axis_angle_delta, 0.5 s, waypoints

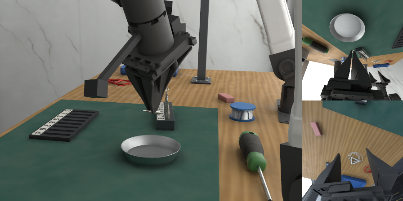R 377 -325 109, -7 0 -100, 81 59 -6, 75. L 303 25 77, -13 -49 -86, 89 -44 12, 5. Camera 144 566 238, 27 -93 -26, -96 -29 1

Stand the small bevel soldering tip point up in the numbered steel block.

right position: 0.0 0.0 0.0
left position: 1.0 -7.8 4.1; rotation: 0.61 -0.63 -0.48 32.7; gripper: 0.0
